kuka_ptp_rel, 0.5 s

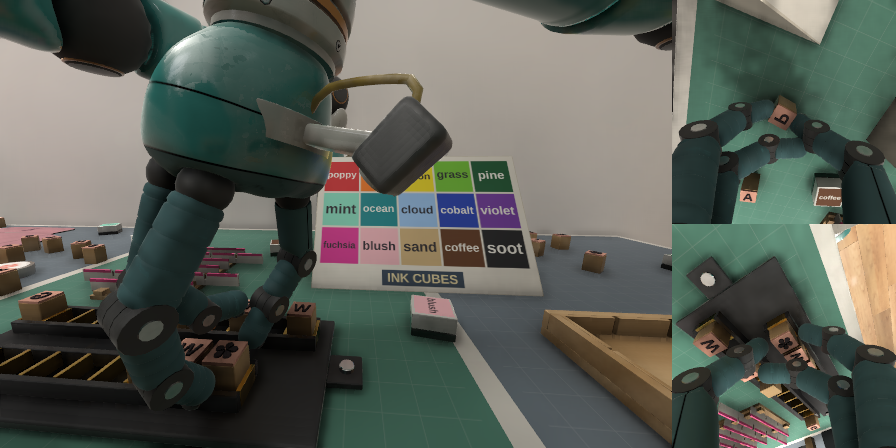R joints 120 35 -76 126 88 -74 -34, 299 82 35, -2 24 -97, -89 44 13, 9, tips 0 -22 145, 12 20 147, -12 -13 126. L joints 120 36 -81 56 -83 87 -117, 646 61 27, 0 -1 -100, -96 -29 0, 0, tips 0 13 145, 12 -16 147, -12 11 127. Torso joints 349. Base. Camera 183 8 125, 98 9 -19, 9 -100 0

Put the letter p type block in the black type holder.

R: PTP_REL {A1 2.51, A2 2.52, A3 4.05, A4 -0.27, A5 5.80, A6 -2.17, A7 -2.06}
R: GRIP(7.0)
L: PTP_REL {A1 2.90, A2 1.56, A3 0.98, A4 1.40, A5 1.35, A6 3.21, A7 3.23}
